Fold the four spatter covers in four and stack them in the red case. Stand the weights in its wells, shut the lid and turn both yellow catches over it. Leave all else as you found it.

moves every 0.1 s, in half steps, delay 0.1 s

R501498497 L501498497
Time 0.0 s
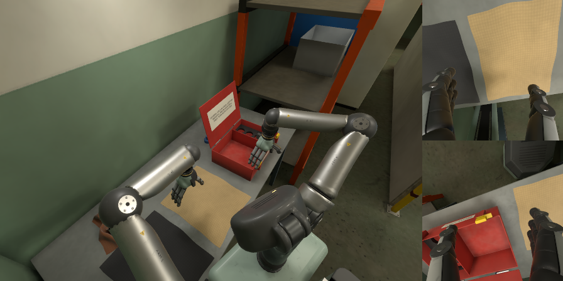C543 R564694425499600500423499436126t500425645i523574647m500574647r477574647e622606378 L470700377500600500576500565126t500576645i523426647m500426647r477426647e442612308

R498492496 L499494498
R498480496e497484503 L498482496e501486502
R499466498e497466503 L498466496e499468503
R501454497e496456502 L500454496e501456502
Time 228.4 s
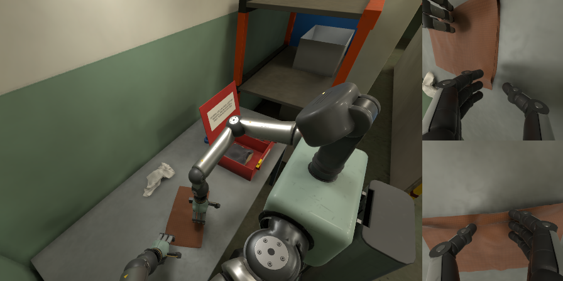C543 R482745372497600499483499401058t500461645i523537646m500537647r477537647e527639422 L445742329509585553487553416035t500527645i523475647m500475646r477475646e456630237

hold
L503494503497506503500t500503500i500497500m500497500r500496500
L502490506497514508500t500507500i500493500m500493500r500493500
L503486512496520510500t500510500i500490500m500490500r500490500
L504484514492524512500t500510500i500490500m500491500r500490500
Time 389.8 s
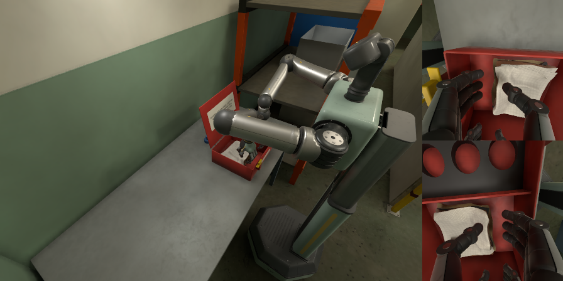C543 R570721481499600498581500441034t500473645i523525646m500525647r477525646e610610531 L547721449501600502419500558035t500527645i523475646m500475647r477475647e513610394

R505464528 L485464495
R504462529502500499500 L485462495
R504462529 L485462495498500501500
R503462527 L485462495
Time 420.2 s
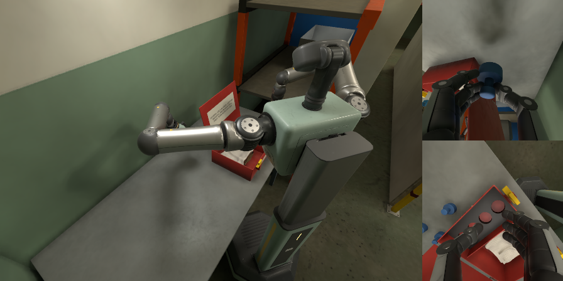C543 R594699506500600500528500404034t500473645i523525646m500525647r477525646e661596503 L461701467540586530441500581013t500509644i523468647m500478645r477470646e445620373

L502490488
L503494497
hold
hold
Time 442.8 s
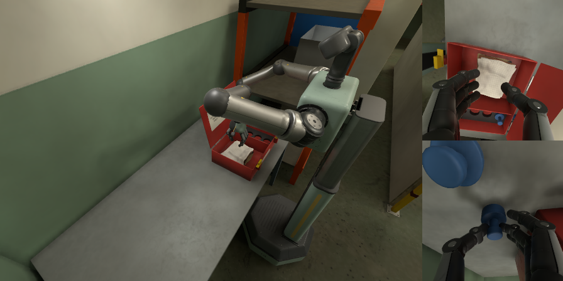C543 R533742565478593470581500441014t500486643i523534646m500518643r477534646e611632564 L532694457500600500410500544039t500524645i523469647m500467646r477470646e504591396

Rt500509499
Rt500510498
hold
Rm500489496
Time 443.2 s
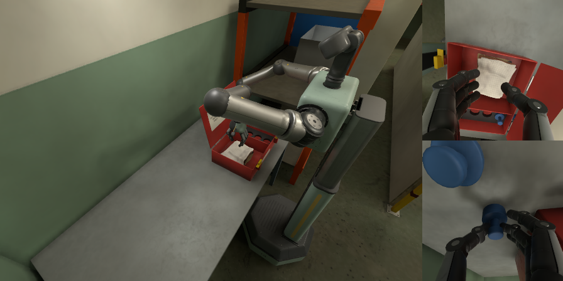C543 R533742565478593470581500441013t500489644i523534646m500520644r477534646e611632564 L532694457500600500410500544039t500524645i523469647m500467646r477470646e504591396

R504496498
R504494498
R502492499
R502488499498500501500
R502486499
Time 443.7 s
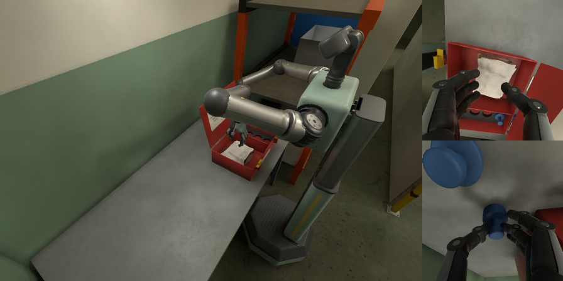C543 R533741565478593470581500441014t500489645i523534646m500520644r477534646e611632564 L532694457500600500410500544039t500524645i523469647m500467646r477470646e504591396

R502486499
R504486498
R504484498
R502486499
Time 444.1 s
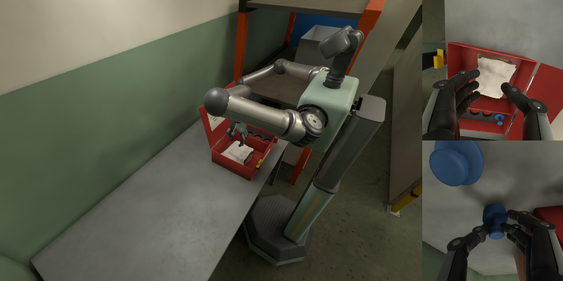C543 R534740565478593469581500441014t500489645i523534646m500520644r477534646e612631565 L532694457500600500410500544039t500524645i523469647m500467646r477470646e504591396

R502490499
hold
R501494497
R501494497
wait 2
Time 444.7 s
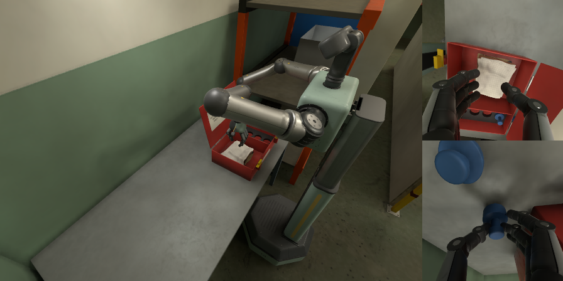C543 R534738566478593469581500441014t500489645i523534646m500520644r477534646e612630565 L532694457500600500410500544039t500524645i523469647m500467646r477470646e504591396

R507484501
R512472503
R517460508
R524452510
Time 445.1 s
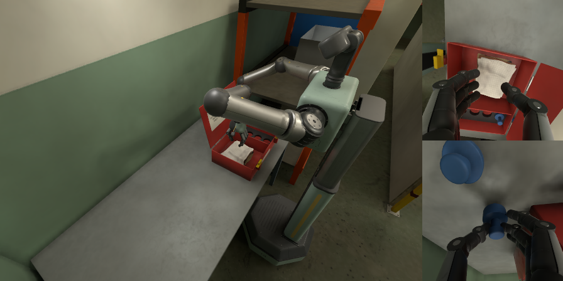C543 R535735566478593469581500441014t500489645i523534646m500520644r477534646e615627567 L532694457500600500410500544039t500524645i523469647m500467646r477470646e504591396

R529446512
R533446510
R538446508500500500500
R541448504
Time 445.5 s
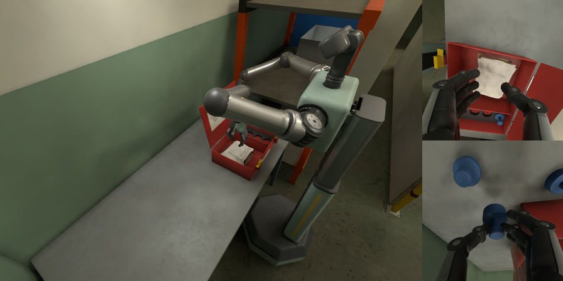C543 R541724569478593469581500441014t500489645i523534646m500520644r477534646e624620571 L532694457500600500410500544039t500524645i523469647m500467646r477470646e504591396

R543450499500500500500
R543454493
R542460482
R539466470
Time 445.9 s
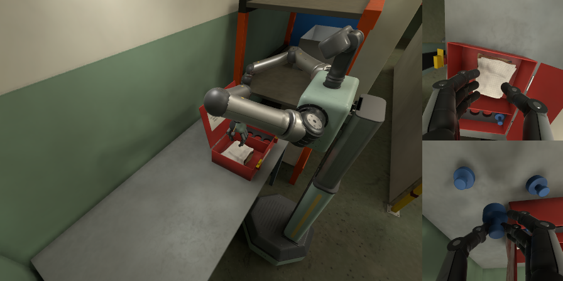C543 R550715569477593470581501441013t500489645i523534646m500520644r477534646e636614574 L532694457500600500410500544039t500524645i523469647m500467646r477470646e504591396

R540470461
R540472455e536484504
R536474452502500499500
R533478449
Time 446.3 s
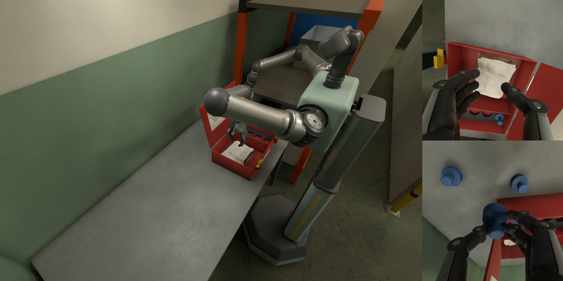C543 R558709560477593470581500441013t500489645i523534646m500520644r477534646e645611575 L532694457500600500410500544039t500524645i523469647m500467646r477470646e504592396

R524484444
R514490442
R509494440
R508494436
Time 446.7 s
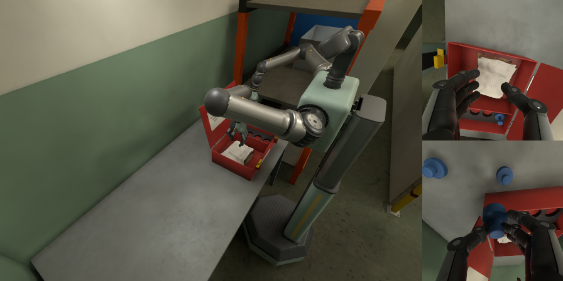C543 R563707548477593470580501441013t500489645i523534646m500520644r477534646e648611575 L532694457500600500410500544039t500524645i523469647m500467646r477470646e504592396

R508494436
R508494438
R509496444498502501500e488496498
R506496452498506501500
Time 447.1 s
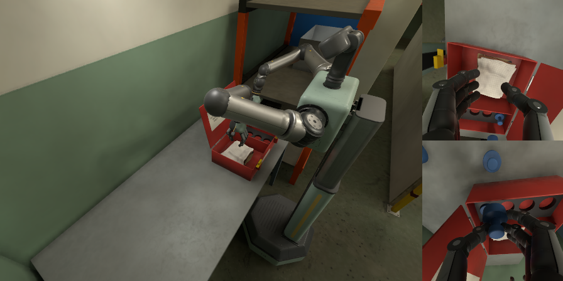C543 R564707535477593470580500440013t500489645i523534646m500520644r477534646e647612575 L532694457500600500410500544039t500524645i523469647m500467646r477470646e504591396

R505496465500514500500
R506496478500524500500
R505496487500528500500
R503498492500526500500
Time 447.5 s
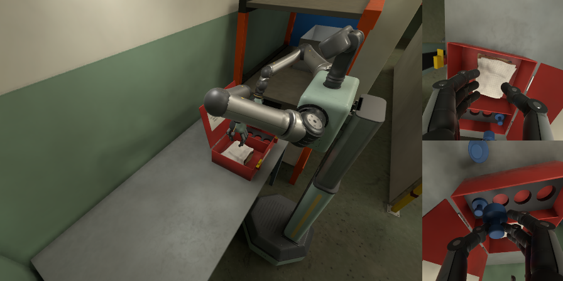C543 R564707529474593473572500430013t500489645i523534646m500520644r477534646e648612575 L532694457500600500410500544039t500524645i523469647m500467646r477470646e504591396

R502498495500516500500
hold
hold
hold
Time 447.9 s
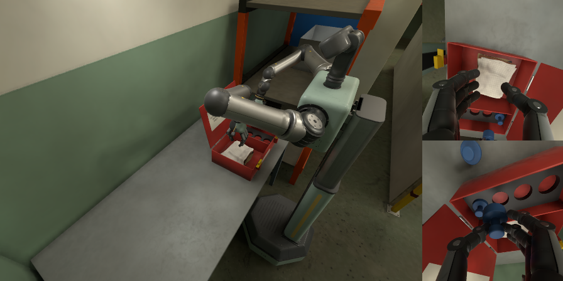C543 R564707528471593476564500424013t500489645i523534646m500520644r477534646e648613576 L532694457500600500410500544039t500524645i523469647m500467646r477470646e504591396

hold
R504496494500512500500
R504496490500524500500
R504496490500528500500
R502496490500528500500
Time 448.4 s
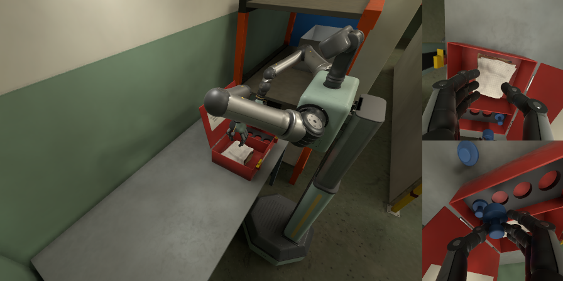C543 R565707527469593479555500417013t500489645i523534646m500520644r477534646e648614576 L532694457500600500410500544039t500524645i523469647m500467646r477470646e504591396

R502498490500528500500
R503498488500528500500
R504498490500528500500
R504496490500528500500e484496498
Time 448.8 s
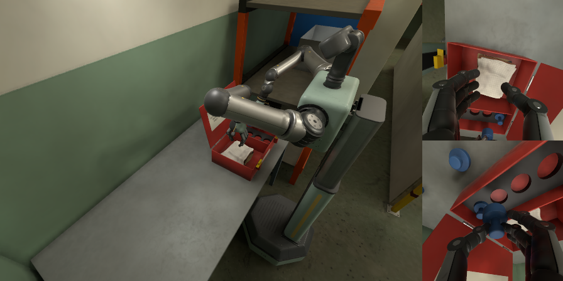C543 R565708525465593486536500407013t500489645i523534646m500520644r477534646e647615576 L532694457500600500410500544039t500524645i523469647m500467646r477470646e504591396

R502496490500528500500e477494497
R502498488500528500500e472496497
R504498490500528500500e470498495
R504498490500528500500e470500495
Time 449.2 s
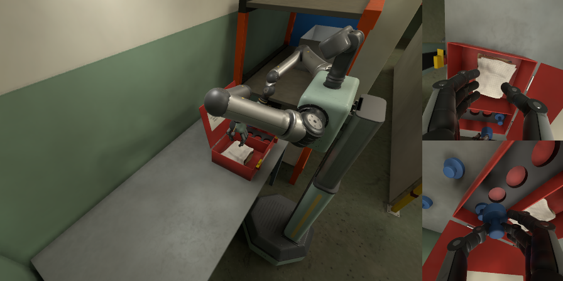C543 R565708524463593494515500401013t500489645i523534646m500520644r477534646e642614575 L532694457500600500410500544039t500524645i523469647m500467646r477470646e504591396

R504498490501528502500e467498494
R502498490501528502500e465498493
R502500490500528500500e459498491
R502504490500528500500e461498490
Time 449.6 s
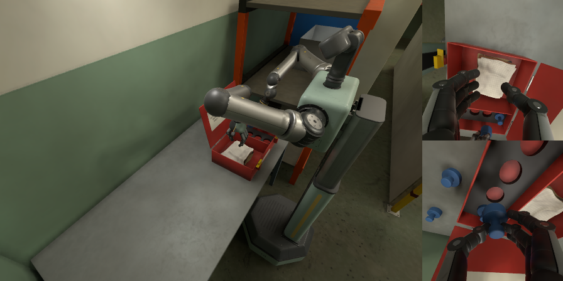C543 R566709522462593503494500400013t500489645i523534646m500520644r477534646e634613574 L532694457500600500410500544039t500524645i523469647m500467646r477470646e504592396

R504506494500528500500e459500489
R504508494500528500500
R502510495500528500500
R502510495500528500500
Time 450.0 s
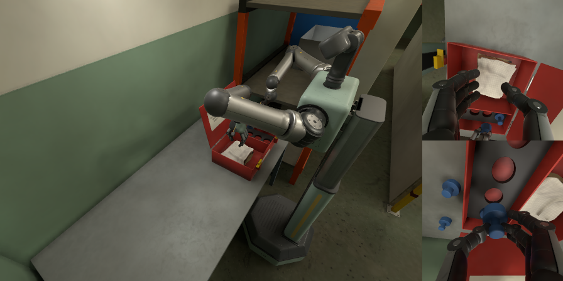C543 R566711521464593510473500404013t500489645i523534646m500520644r477534646e625614571 L532694457500600500410500544039t500524645i523469647m500467646r477470646e504592396

R504510494500528500500
R504510494500528500500
R504512494500528500500
R502514495500526500500e456504479
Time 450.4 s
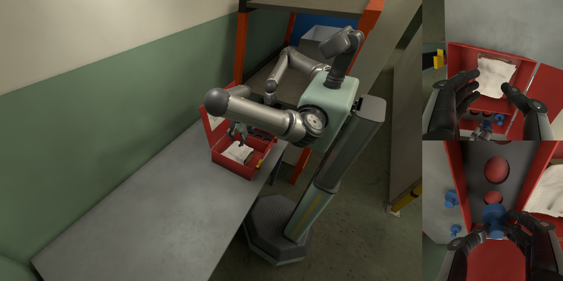C543 R566714521467593518453500412013t500489645i523534646m500520644r477534646e616615567 L532694457500600500410500544039t500524645i523469647m500467646r477470646e504591396

R502520495500520500500e467510484
R503524497500514500500e478518490
R504526498e491518495
R502520499
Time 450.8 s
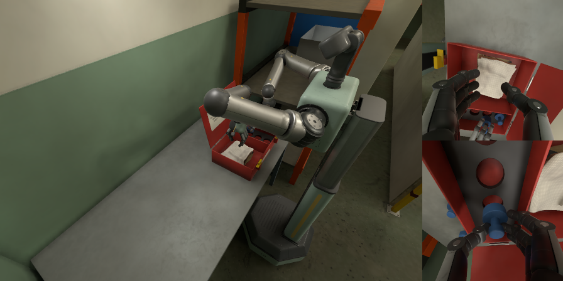C543 R566720520470593522441500419013t500489645i523534646m500520644r477534646e610619564 L532694456500600500410500544039t500524645i523469647m500467646r477470646e504592396

R504510498
hold
hold
R501494497
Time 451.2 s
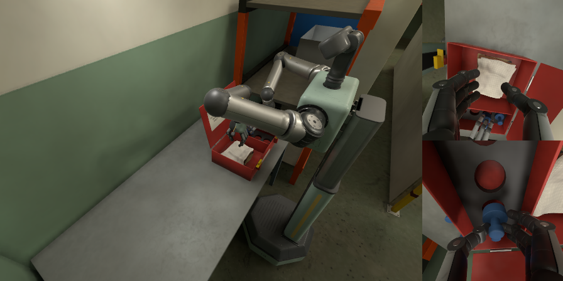C543 R566722520470593522441500419013t500489645i523534646m500520644r477534646e610620564 L532694457500600500410500544039t500524645i523469647m500467646r477470646e504592396

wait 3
R502498499
R502502499
R504502498
R504502498
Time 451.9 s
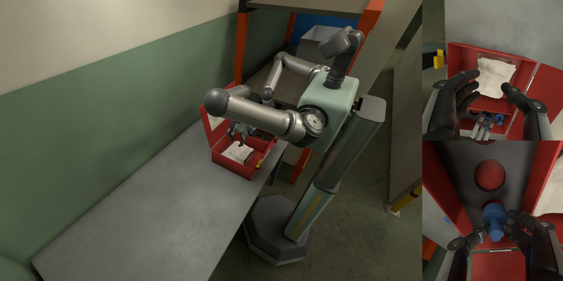C543 R566723520470593522441500419013t500489645i523534646m500520644r477534646e610621564 L532694457500600500410500544039t500524645i523469647m500467646r477470646e504592396

R504502498
R502502499
R501502497
R503502497
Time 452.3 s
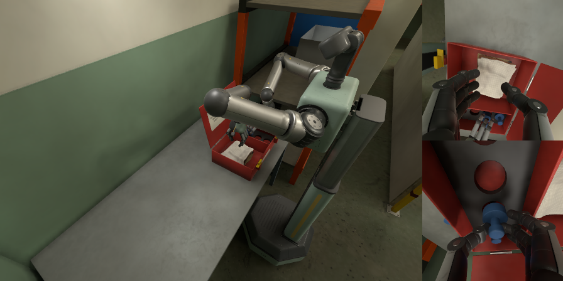C543 R566724520470593522441500419013t500489645i523534646m500520644r477534646e610622564 L532694457500600500410500544039t500524645i523469647m500467646r477470646e504592396

R504502498
R502502499
R502502499
R501502497
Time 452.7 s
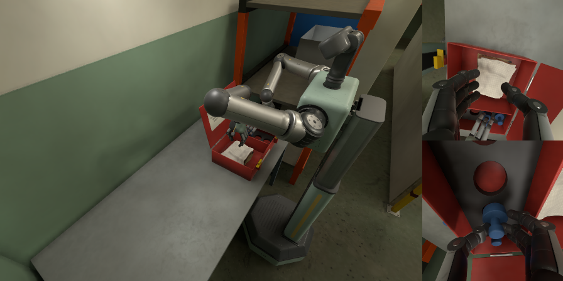C543 R566726520470593522441500419013t500489645i523534646m500520644r477534646e610623564 L532694457500600500410500544039t500524645i523469647m500467646r477470646e504592396

R501502497
R501502497
R503502497
R503502497
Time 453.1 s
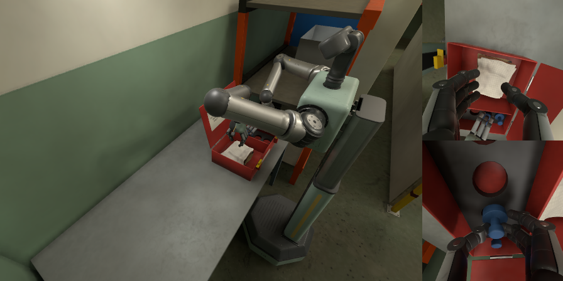C543 R566727520470593522441501419013t500489645i523534646m500520644r477534646e610624564 L532694457500600500410500544039t500524645i523469647m500467646r477470646e504592396

R502502499
R502502499
R501502497
R503502497
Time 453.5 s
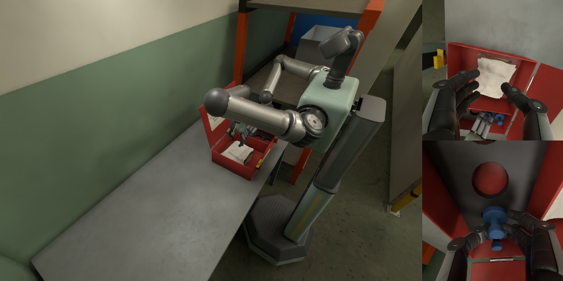C543 R566729520470593522441500419013t500489645i523534646m500520644r477534646e610625564 L532694457500600500410500544039t500524645i523469647m500467646r477470646e504592396

hold
hold
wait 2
R501498497
R502500499
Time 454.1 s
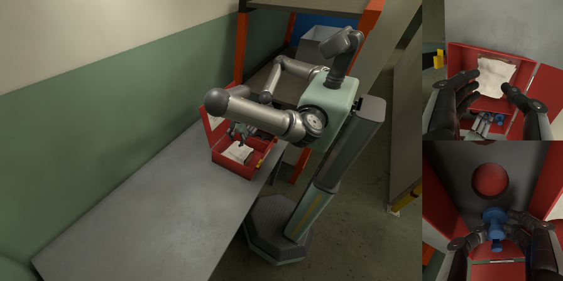C543 R566729520470593522441500419013t500489645i523534646m500520644r477534646e610625564 L532694457500600500410500544039t500524645i523469647m500467646r477470646e504592396

hold
R503502497
hold
R503494497
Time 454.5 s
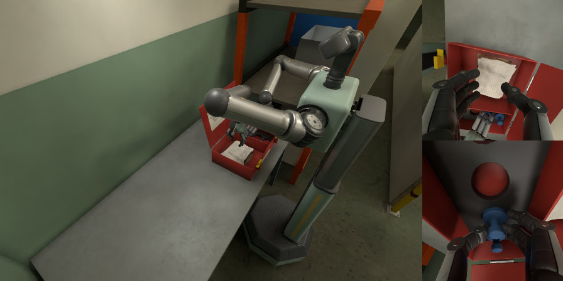C543 R566729521470593522441500419013t500489645i523534646m500520644r477534646e610625564 L532694457500600500410500544039t500524645i523469647m500467646r477470646e504592396

hold
hold
hold
hold
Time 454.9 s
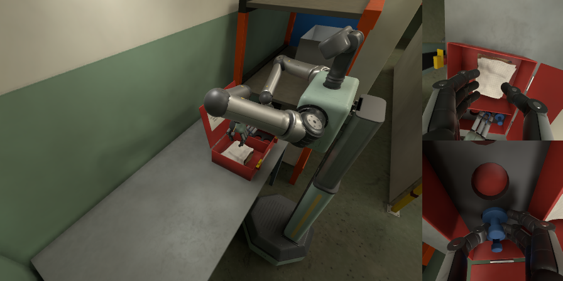C543 R566729520470593522441500419013t500489645i523534646m500520644r477534646e610625564 L532694457500600500410500544039t500524645i523469647m500467646r477470646e504592396

hold
Rt500493499m500506500
Rt500494498m500505499
hold
Rt500494498m500504499
R502502499t500493498m500507500
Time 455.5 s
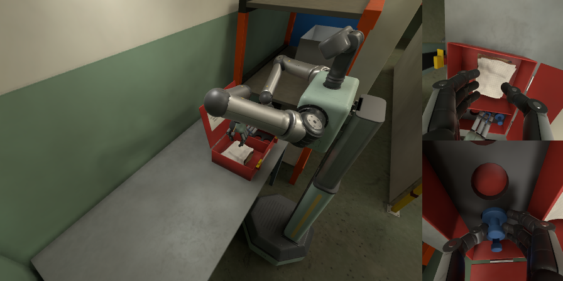C543 R566729520470593522441500419023t500484643i523534646m500525643r477534646e610625564 L532694456500600500410500544039t500524645i523469647m500467646r477470646e504592396

Rt500491500m500508501
R502500499t500493502m500506502
Rt500496503m500502502
Rt500499502
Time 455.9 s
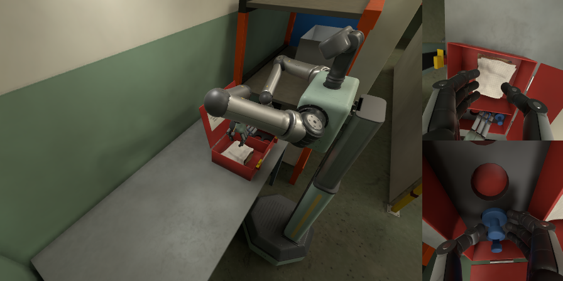C543 R566729520470593522441500419040t500475644i523534646m500532645r477534646e610625564 L532694457500600500410500544039t500524645i523469647m500467646r477470646e504592396

Rm500500502
hold
Rm500501501
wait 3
R503500501
hold
hold
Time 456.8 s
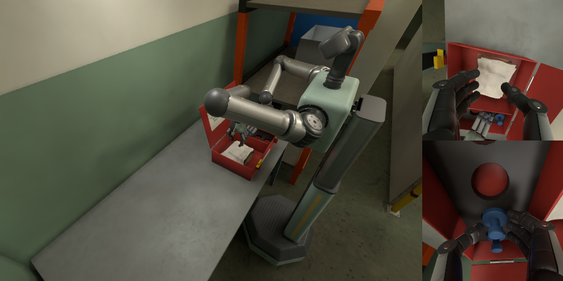C543 R567729521470593522441500419040t500475645i523534646m500533646r477534646e611626565 L532694456500600500410500544039t500524645i523469647m500467646r477470646e504592396

hold
R501486497
R504470498
R505456502
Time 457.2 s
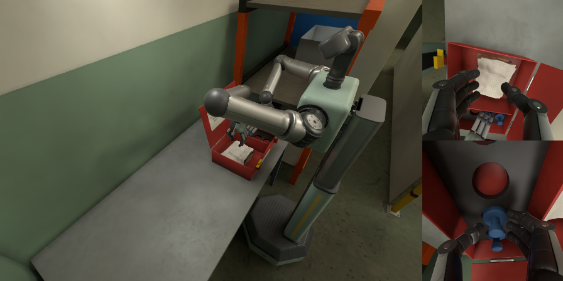C543 R567726521470593522441500419040t500475645i523534646m500533646r477534646e611624565 L532694457500600500410500544039t500524645i523469647m500467646r477470646e504592396

R508450508
R508446518
R509450531499502498500
R511464545496502495500
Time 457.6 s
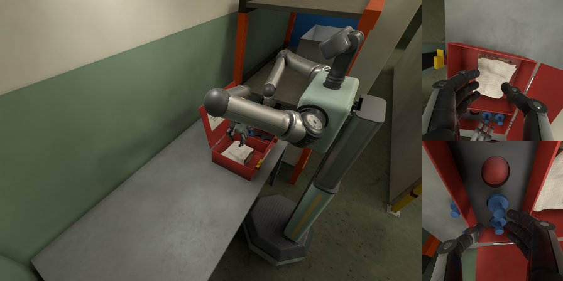C543 R568715525470593522441500419040t500475645i523534646m500533646r477534646e617616568 L532694456500600500410500544039t500524645i523469647m500467646r477470646e504592396

R513478555494500492500e575482529
R513486562493500490500e578482525
R514490564493500490500
R515490565493500490500
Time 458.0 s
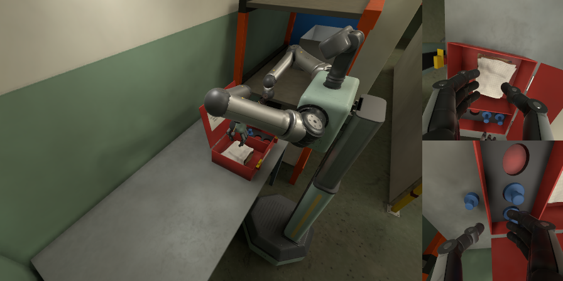C543 R571712538477596517441500419040t500475645i523534646m500533646r477534646e634612573 L532694457500600500410500544039t500524645i523469647m500467646r477470646e504592396

R512490564494500492500
R508494564494500492500
R499496564495502493500
R487500562
